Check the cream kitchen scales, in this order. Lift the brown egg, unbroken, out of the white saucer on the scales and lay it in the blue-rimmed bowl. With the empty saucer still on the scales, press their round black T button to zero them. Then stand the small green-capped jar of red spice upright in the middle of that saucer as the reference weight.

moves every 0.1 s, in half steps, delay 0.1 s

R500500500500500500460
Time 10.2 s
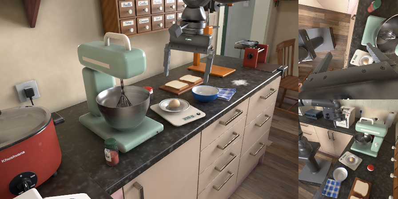C525 R525559411488599495408491539110e626499379

R500504506500504500460
R500508515498510499460
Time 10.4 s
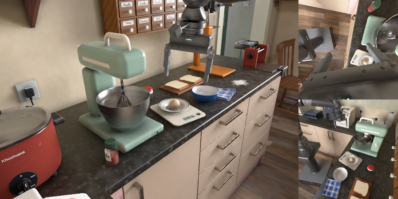C525 R525560411488599495408491539110e626499379

R503516526498520501460
R503524534496528501466
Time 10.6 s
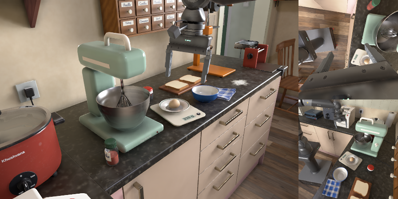C525 R525561413488599495410491544095e625499379

R503528540493534502500
R502528542493536502500
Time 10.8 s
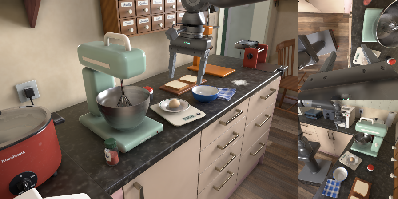C525 R525565418487599494418492557072e624499380

R503526540495536503500
R503526540494536505500
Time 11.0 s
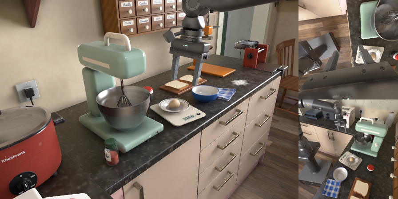C525 R525568422485599494427493568065e624500381

R501526540494536505500
R502524538494536505500
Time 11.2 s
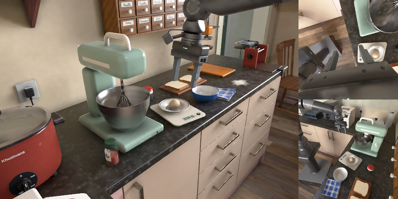C525 R526570426483598494435493575065e623500382

R502524536494536507500
R502524536496536507500
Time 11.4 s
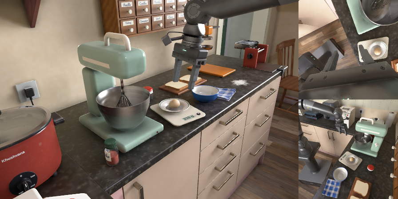C525 R526572430480598494446494584065e623500383

R500524537496536507500
R500522537495536509500
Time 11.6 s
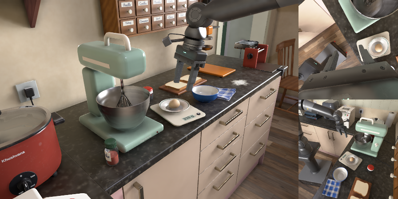C525 R526575434477597496458494591065e623500383

R500522535495536509500
R500522535495536509500
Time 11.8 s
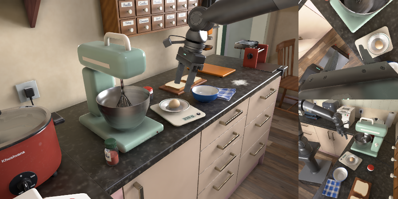C525 R526578438473596497471495596065e623500384

R502522538497534510500
R502520538499534512500
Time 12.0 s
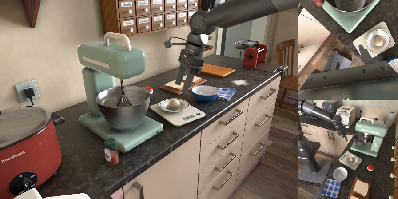C525 R526581443469595500488496599065e622500385

R500522535499536512500
R500522537499536512500
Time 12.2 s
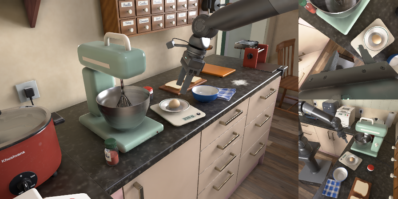C525 R526583446465594503498496600065e622500385

R502522538501534513500
R502520538501534513500
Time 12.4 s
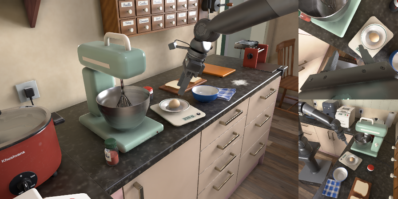C525 R526586451461592509515497599065e622500385

R502520538501536513500
R501522540502534513500
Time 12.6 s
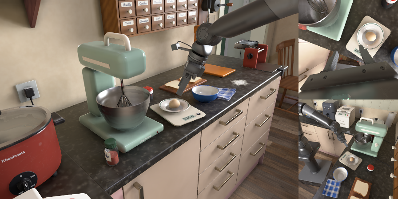C525 R526588454459590513525498597065e622500385

R503524540504534514500
R502524542506534514500
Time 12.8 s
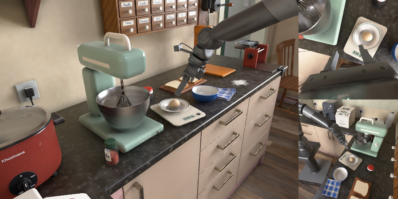C525 R526590459456588519537498593065e622501386

R502522542507534512500
R504524545507534512500
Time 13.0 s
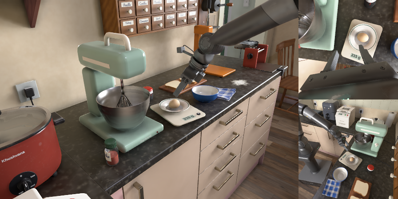C525 R527593465455584529552499585065e620501386

R504524545509532513500
R504524545509532513500
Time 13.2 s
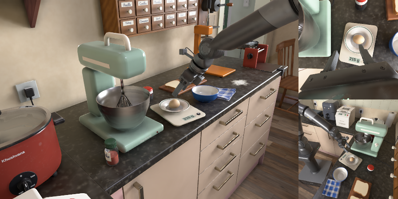C525 R527596468455582535560499580065e619501386

R503524540507530510500
R504522538508526509500
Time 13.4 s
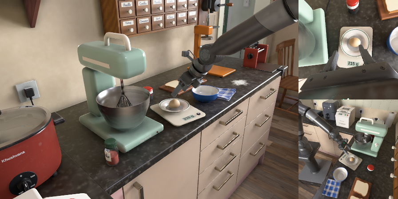C525 R527598473456579543569500572065e616502386

R505516533509522507500
R505510524507516506500
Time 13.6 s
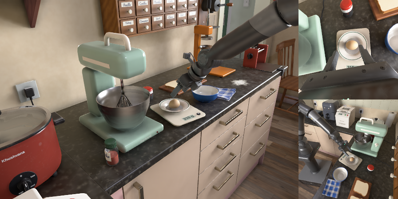C525 R528601477458576549576500565065e610504383

R502506513505508504500
hold
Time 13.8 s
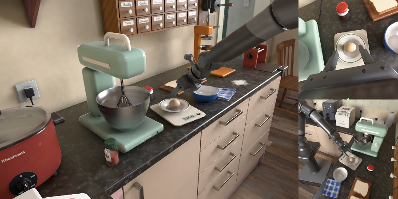C525 R528601479459574553579500562065e606505381

hold
hold
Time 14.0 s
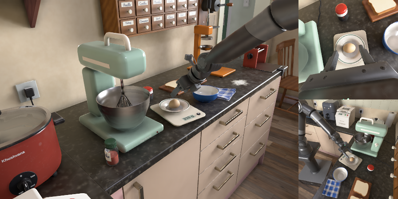C525 R528602480459574553579500561065e605505381

hold
hold
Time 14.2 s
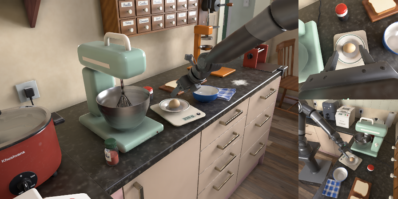C525 R528602480459574553579500561065e605505381

R494516505
R489534509e473514515
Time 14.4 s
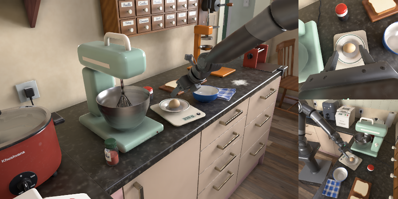C525 R528602480459574553579500561065e605505381

R485546515e463518521
R485550516e467520528
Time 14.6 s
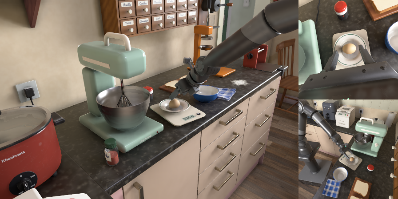C525 R527607481459574553579500561065e602507382

R489548516e474518532
R490538512498500499497
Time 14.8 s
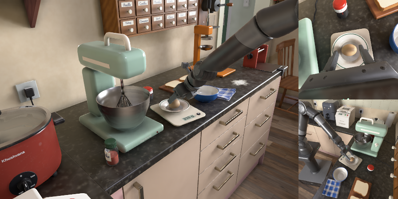C525 R525612483459574553579500561065e598509385

R493526509
R496520507500500500496
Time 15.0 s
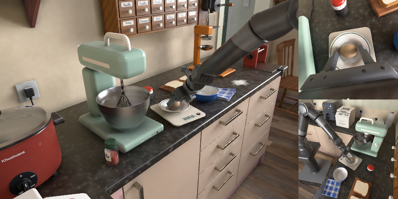C525 R524616484459574553579500561065e596511388

hold
R498502499500500500497
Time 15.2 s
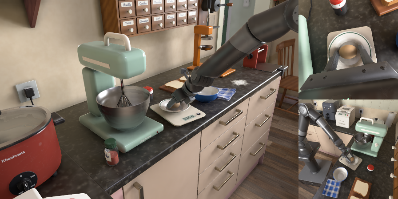C525 R524618485459574553579500561061e595511391

hold
R500498500500500500497
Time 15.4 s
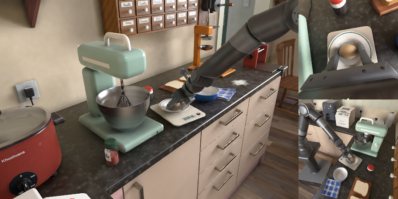C525 R524618485459574553579500561058e595512391

hold
R500498500500500500497
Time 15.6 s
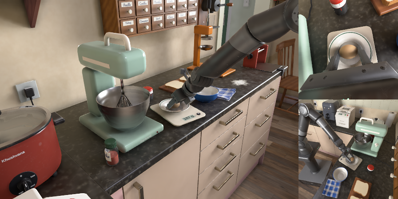C525 R524618485459574553579500561055e595512391

R500500500
hold
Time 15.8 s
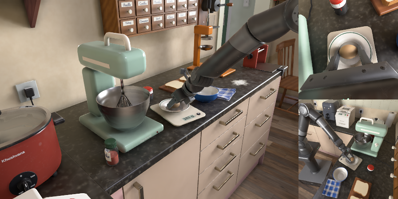C525 R524618485459574553579500561055e595512391

hold
hold
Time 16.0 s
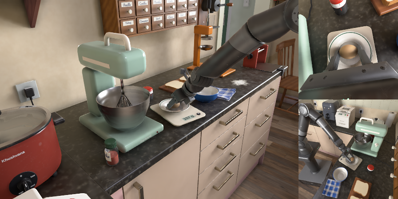C525 R524618485459574553579500561055e595512391

hold
R503484503
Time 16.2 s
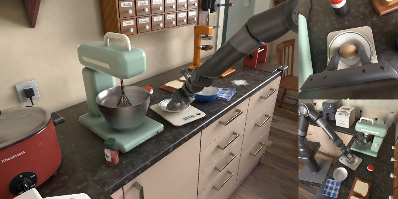C525 R524618485459574553579500561055e595512391

R509466507
R524452517
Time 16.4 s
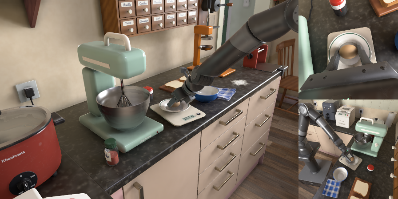C525 R524616485459574553579500561055e595511390

R544448529498500499500
R564456544
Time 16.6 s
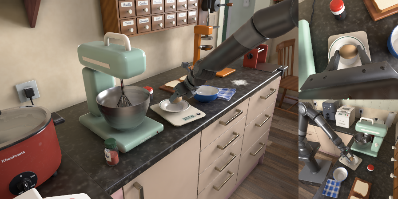C525 R528610488459574553579500561055e597510388

R578468554497498497500
R583482557
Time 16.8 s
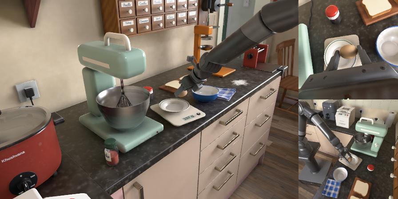C525 R537605494460576552579500562055e605507391

R583490557497500497500
R585494558497500497500
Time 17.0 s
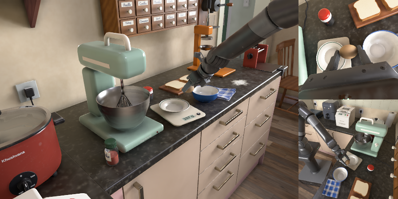C525 R544604499460576551579500562055e607506394

R581498557497500497500
R573502550497500497500
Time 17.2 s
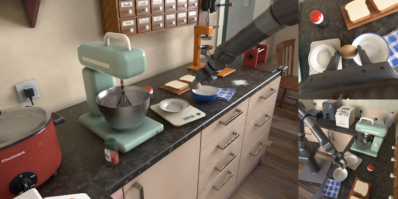C525 R554604505461577550579500562055e611506397

R559504540
R540502528498500499500
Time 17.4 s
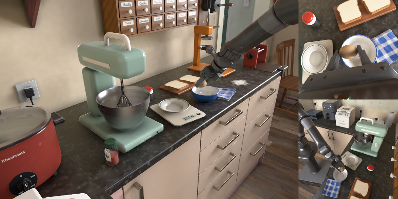C525 R561604510462578549579500562055e614506401

R522502517
R510500507
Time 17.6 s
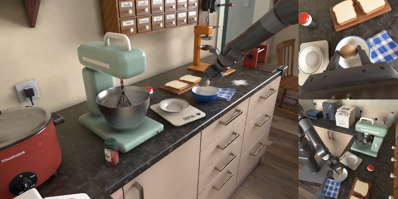C525 R565605513462579548579500562055e615506404

hold
hold
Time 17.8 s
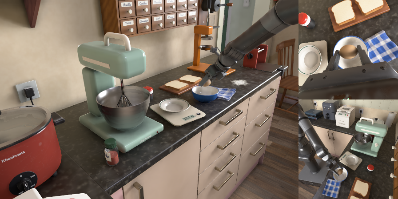C525 R566605514462579548579500562055e615506404

hold
hold
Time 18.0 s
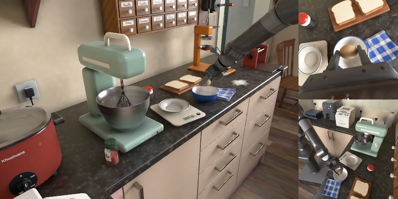C525 R566605514462579548579500562055e615506404

R500516500
R501534498
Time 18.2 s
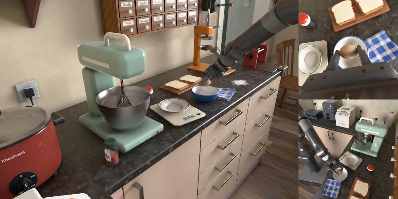C525 R565605514462579548579500562055e615506404

R501550498
R501556498
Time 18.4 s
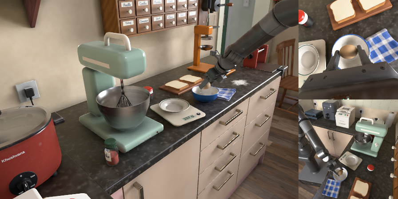C525 R565611513462579548579500562055e615508407

R502552501
R502540501
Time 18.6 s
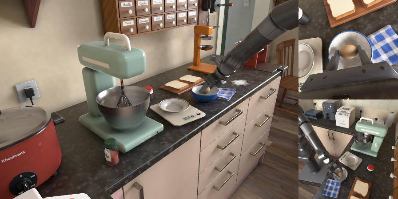C525 R565616513462579548579500562055e615508409

R501528498
R501520498
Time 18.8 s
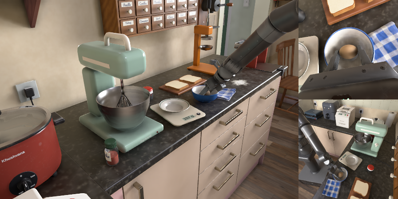C525 R566620513462579548579500562055e615510412

hold
R500502500500500500505
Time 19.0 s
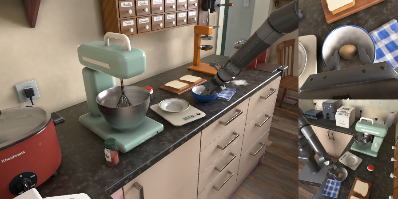C525 R566622513462579548579500562055e616510414

hold
hold
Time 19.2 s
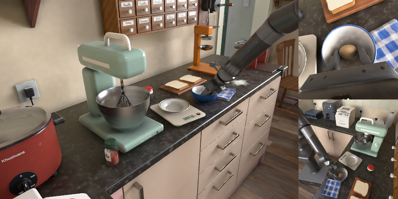C525 R566622513462579548579500562055e616510414

hold
hold
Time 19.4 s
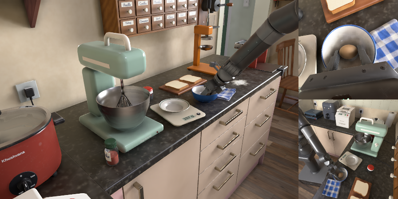C525 R566622513462579548579500562057e616510414

hold
hold
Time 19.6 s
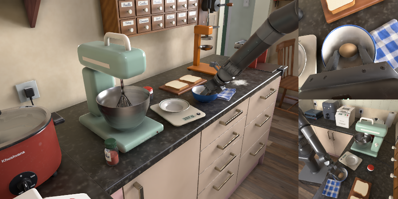C525 R566622513462579548579500562060e616510414

hold
R501482498
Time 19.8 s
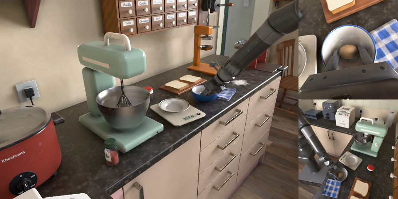C525 R566622513462579548579500562060e616510414

R500464492500498500500
R498442479500496500500
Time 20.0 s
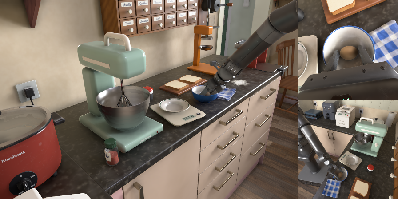C525 R566619513462579548578500562060e615510413

R494430463500492500460
R482434439502482501460
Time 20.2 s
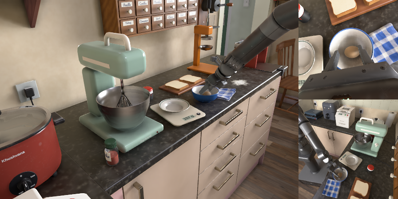C525 R565613510461579548577500564060e616508408

R471450419502474501460
R462472408501468502500
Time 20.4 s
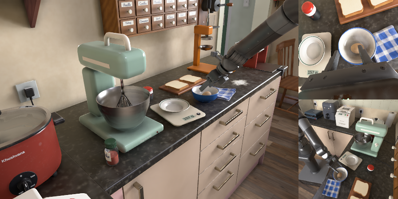C525 R563606502457578545572500570060e619504401

R457492404501466502460
R457508404501466502460
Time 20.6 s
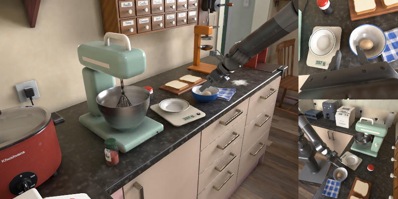C525 R559604492451577540563500578043e624502396

R458522407499466502461
R464540417499468502500
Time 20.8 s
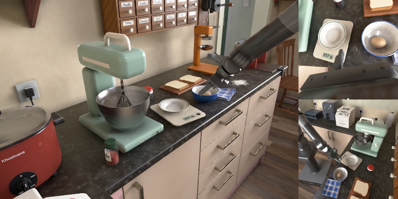C525 R553606479444577532550500587021e627500392

R470556431499472502500
R481558457499482502500
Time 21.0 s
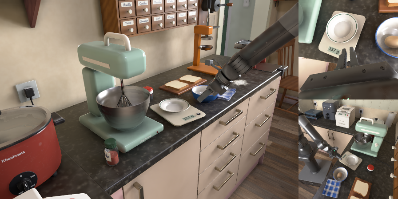C525 R550610473442576527542500591007e627501392

R491550481500492500500
R497536495
